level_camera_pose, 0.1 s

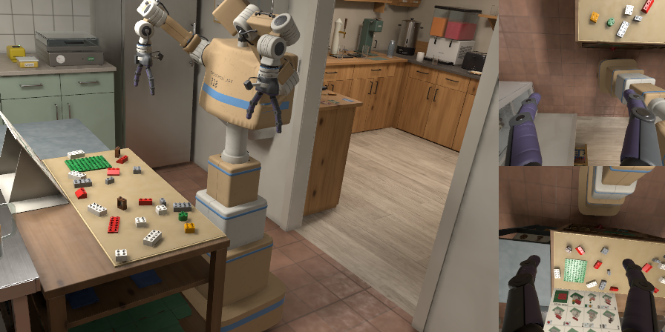R -396 501 1957, 0 100 0, 62 0 -78, 126, tips 0 -74 146, 0 74 147. L 86 448 1449, 0 100 0, -62 0 78, 126, tips 0 75 146, 0 -74 147. Base. Camera 831, 3 38 92, 100 -9 0
R401625739500600500562500422126t500500500i500500500 L521612612500600500438500578126t500500500i500500500 B500500500

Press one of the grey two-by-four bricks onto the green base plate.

R400626740500600500562500422126 L520612613500600500438500578126 B504512522
